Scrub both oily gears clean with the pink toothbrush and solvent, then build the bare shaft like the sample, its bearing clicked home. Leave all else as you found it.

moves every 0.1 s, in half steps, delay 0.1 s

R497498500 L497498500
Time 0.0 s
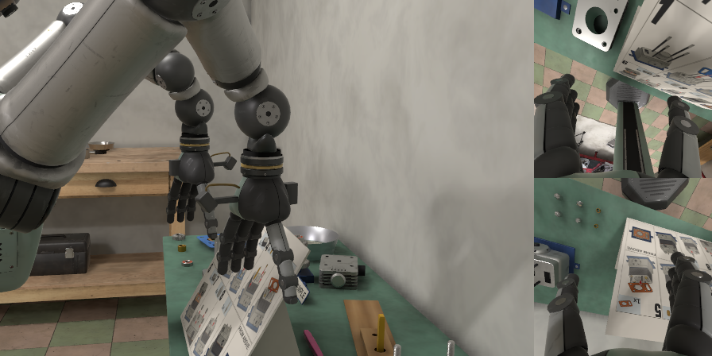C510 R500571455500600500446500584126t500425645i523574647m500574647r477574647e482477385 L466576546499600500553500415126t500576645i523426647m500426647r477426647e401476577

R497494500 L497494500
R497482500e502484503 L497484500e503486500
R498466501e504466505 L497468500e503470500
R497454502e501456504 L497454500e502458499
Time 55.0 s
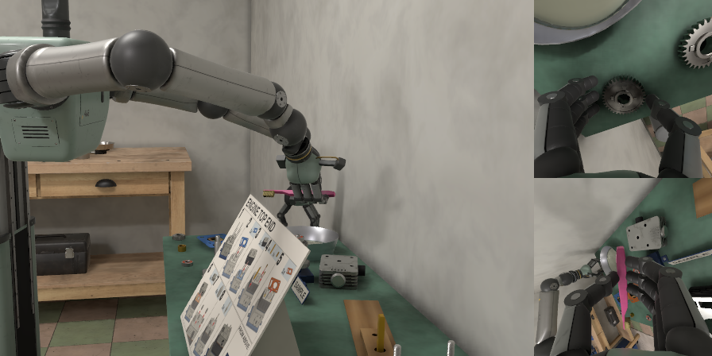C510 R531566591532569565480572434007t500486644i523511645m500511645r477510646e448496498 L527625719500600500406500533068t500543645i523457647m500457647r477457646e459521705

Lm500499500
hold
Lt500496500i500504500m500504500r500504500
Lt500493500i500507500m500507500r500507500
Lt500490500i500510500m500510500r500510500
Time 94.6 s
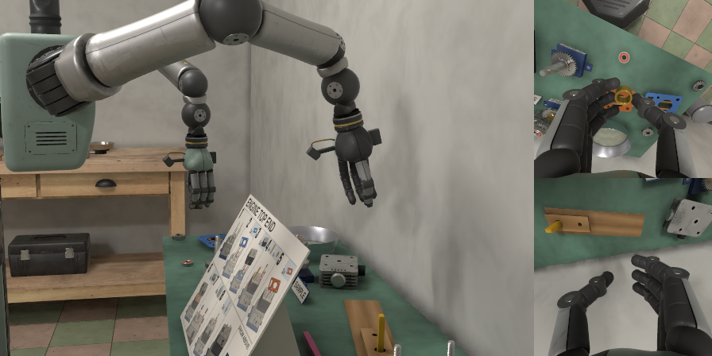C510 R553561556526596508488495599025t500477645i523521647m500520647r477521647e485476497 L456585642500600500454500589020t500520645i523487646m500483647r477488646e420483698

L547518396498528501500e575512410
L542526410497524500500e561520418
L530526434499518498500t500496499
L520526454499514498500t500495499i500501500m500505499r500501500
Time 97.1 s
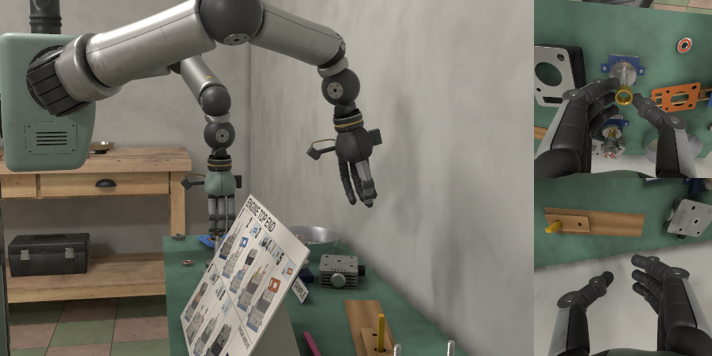C510 R553561556526596508488495599025t500477645i523521647m500520647r477521647e485476497 L473596612500600500481500598020t500521645i523487646m500483647r477488646e442489670

L497508500
L497508500
L497508500
L497508500
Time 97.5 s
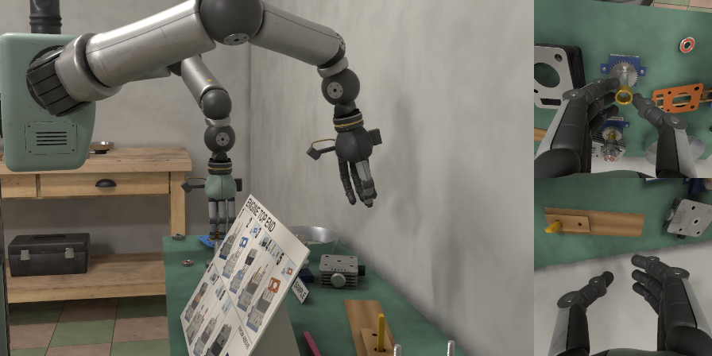C510 R553561556526596508488495599025t500477645i523521647m500520647r477521647e485476497 L473598612500600500481500598020t500521645i523487646m500483647r477488646e442490669

L497510502
L497510502
L498508501
L498506501
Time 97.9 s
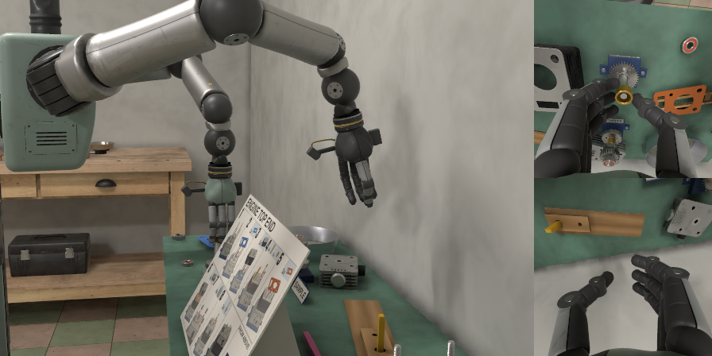C510 R553561556526596508488495599025t500477645i523521647m500520647r477521647e485476497 L473600612500600500481500598020t500521645i523487646m500483647r477488646e443492669

L498504501
hold
hold
hold
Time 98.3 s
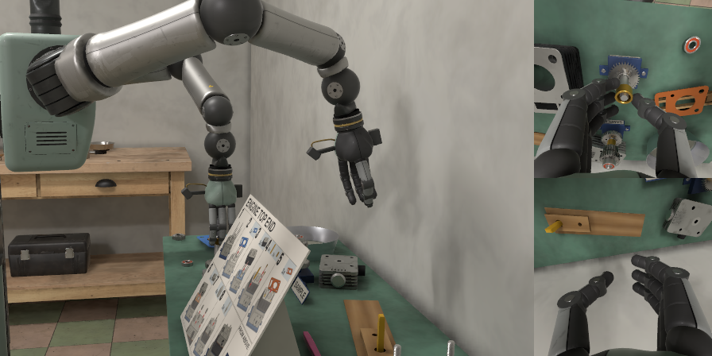C510 R553561556526596508488495599025t500477645i523521647m500520647r477521647e485476497 L473601611500600500481500598019t500520645i523487646m500483647r477488646e443493669

L496506501
L496512501
L497524502
L498532501
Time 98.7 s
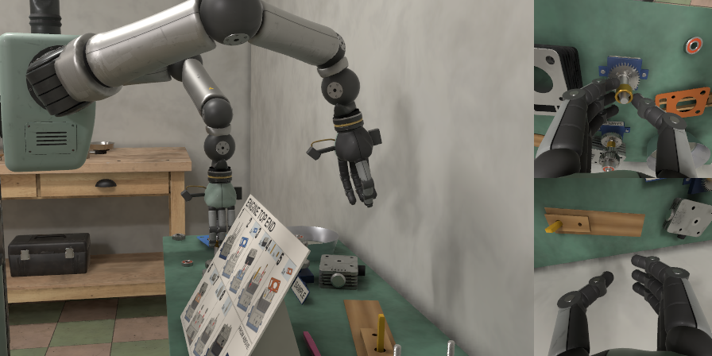C510 R553561556526596508488495599025t500477645i523521647m500520647r477521647e485476497 L473603611500600500481500598019t500520645i523487646m500484647r477488646e443494669

L498536501e506520491
L498534501m500504498
L496526501
L496516501m500503499
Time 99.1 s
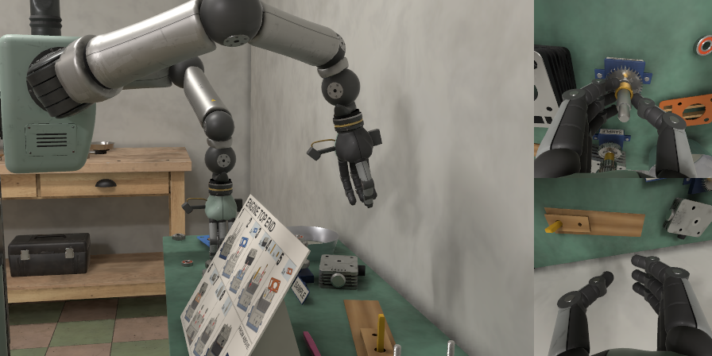C510 R553561556526596508488495599025t500477645i523521647m500520647r477521647e485477497 L473611612500600500481500598018t500520645i523486646m500484646r477488646e444498667

L496508501500502500500t500499500m500500501
Lt500501500m500499501
Li500499500m500499500r500499500
Lt500502500i500498500m500499500r500498500
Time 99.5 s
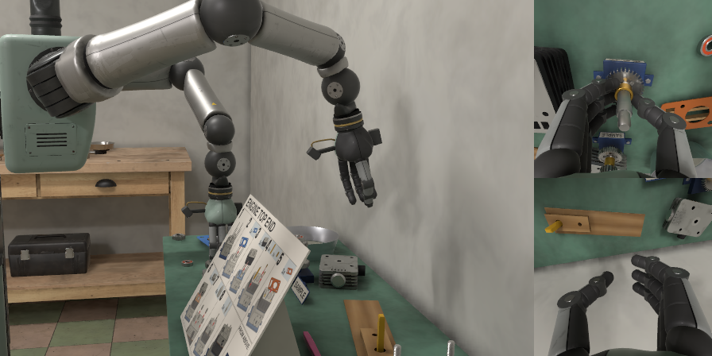C510 R553561556526596508488495599025t500477645i523521647m500520647r477521647e485477497 L473613612500600500482500598019t500520645i523486646m500483647r477487646e444500667

Lt500502500m500498500r500498500
Lt500504500i500496500m500496500r500496500
Lt500507500i500491500m500492500r500491500
Lt500505500i500491500r500490500
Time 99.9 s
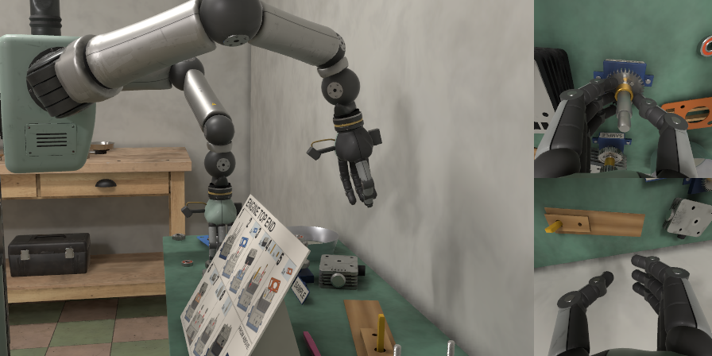C510 R553561556526596508488495599025t500477645i523521647m500520647r477521647e485477497 L473613612500600500482500598025t500523645i523483646m500480647r477484646e444500667

hold
hold
hold
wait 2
L498480501
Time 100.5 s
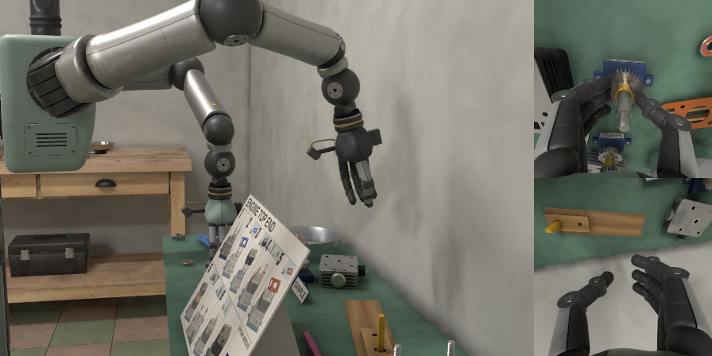C510 R553561556526596508488495599025t500477645i523521647m500520647r477521647e485477497 L473613612500600500482500598035t500527645i523475646m500475647r477475646e444500667

L498458501t500502500i500497500m500498499r500497500
L497428502t500505500i500494500m500495499r500494500
L492406506t500509500i500491501m500491500r500491501
L485406524t500508500i500492500m500492500r500492500e476436528
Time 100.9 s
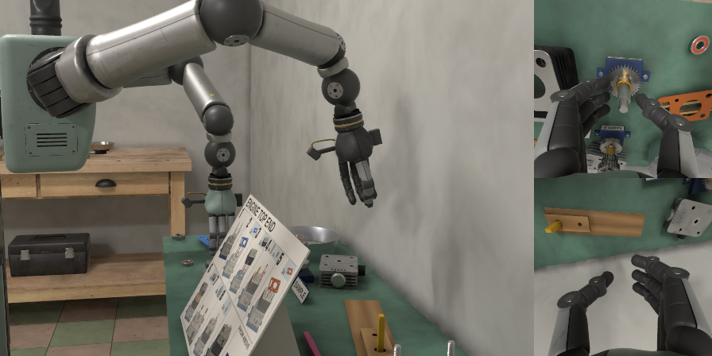C510 R553561556526596508488495599025t500477645i523521647m500520647r477521647e485477497 L473604612500600500482500598038t500529645i523473646m500473646r477473646e443494668

L478420547t500506500i500494500r500494500e466438544
L465446577m500497500r500497500
L455466600
L452478612
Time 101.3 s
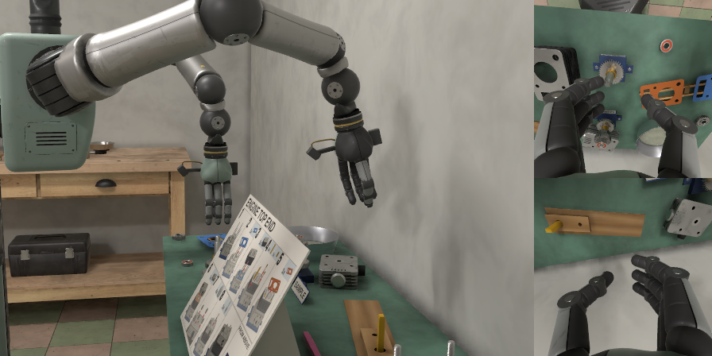C510 R553561556526596508488495599025t500477645i523521647m500520647r477521647e485476497 L469588621500600500482500598053t500536645i523465646m500465646r477465646e435482679

L452484612
L449490612e418492577
L451496610e413494571
L451498610e408502567
